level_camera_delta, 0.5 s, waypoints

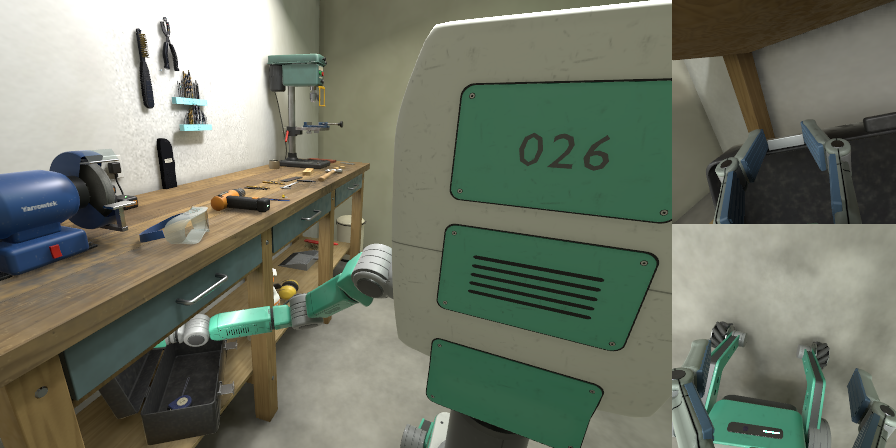R 546 759 909, 0 100 0, 90 0 -44, 116. L -620 619 797, -97 -5 -24, -24 0 97, 36. Base. Camera 958, 1 31 95, 100 -3 0

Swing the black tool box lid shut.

R500500500500500500500 L567493516500501500488 B500500500
